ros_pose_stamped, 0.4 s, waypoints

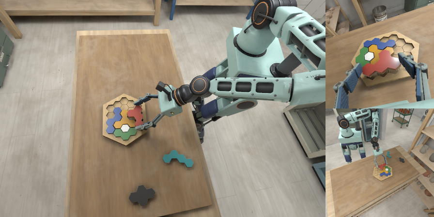R 464 351 83, 73 18 -65, 24 -97 -1, 99. Base. Camera 409 640 719, -5 -47 -88, -99 -11 12
pose: {position: {x: 0.4644, y: 0.3509, z: 0.0827}, orientation: {x: -0.903, y: -0.107, z: -0.413, w: 0.053}}
gripper: {position: 0.0991}
base: {forward: 0.0000, left: 0.0000, turn_left: 0.000}

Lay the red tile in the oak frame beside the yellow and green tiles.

pose: {position: {x: 0.4632, y: 0.3516, z: 0.0739}, orientation: {x: -0.903, y: -0.107, z: -0.413, w: 0.053}}
gripper: {position: 0.0891}
base: {forward: -0.0001, left: 0.0002, turn_left: 0.000}
